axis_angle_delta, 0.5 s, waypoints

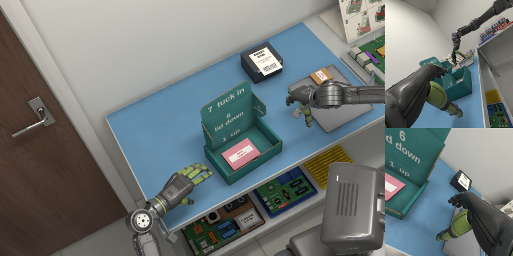R 520 -139 956, 1 0 -100, 99 12 1, 89, tips 15 -5 125, 21 99 126, 4 99 126, -13 99 122, -28 99 105. L 408 264 966, 24 -62 -74, -26 70 -67, 96, tips 15 12 123, 22 -106 124, 4 -106 125, -12 -107 121, -27 -101 104. Base. Camera -217 365 2231, 55 -11 -83, -38 -92 -13

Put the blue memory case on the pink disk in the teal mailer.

right position: 9.0 -9.2 -1.4; rotation: 0.01 0.00 -1.00 14.2; gripper: 8.9; thumb: 0.0 0.0 0.0; middle: 0.0 0.0 0.0; ring: 0.0 0.0 0.0; little: 0.0 0.1 0.0
left position: 0.0 0.0 0.0; rotation: 0.93 0.25 -0.27 0.1; thumb: 0.0 0.0 0.0; index: 0.0 0.0 0.0; middle: 0.0 0.0 0.0; ring: 0.0 0.0 0.0; little: -0.1 -0.3 -0.2
base: 0.0 0.0 0.0
